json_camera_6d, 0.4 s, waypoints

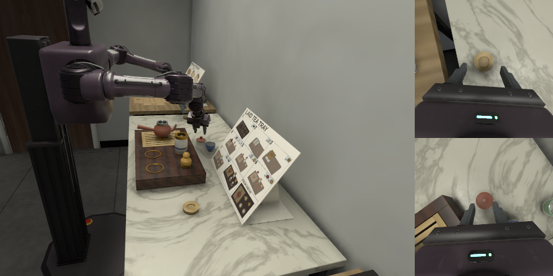R -38 -36 1303, 6 61 79, 97 16 -20, 41. L -154 -191 1631, 36 84 40, 0 43 -90, 78. Base. Camera 596, 7 -90 -43
{"right": {"position": [-0.038, -0.036, 1.303], "rotation": [0.252, -0.777, 0.577, 0.966, 0.163, -0.203], "gripper": 0.041}, "left": {"position": [-0.154, -0.191, 1.631], "rotation": [0.932, -0.328, -0.153, 0.004, 0.432, -0.902], "gripper": 0.078}, "base": [0.000, 0.000, 0.000]}

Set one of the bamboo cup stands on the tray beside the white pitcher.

{"right": {"position": [-0.034, -0.010, 1.336], "rotation": [0.252, -0.776, 0.579, 0.966, 0.163, -0.202], "gripper": 0.001}, "left": {"position": [-0.154, -0.191, 1.631], "rotation": [0.932, -0.328, -0.153, 0.004, 0.431, -0.902], "gripper": 0.078}, "base": [0.000, 0.000, 0.000]}
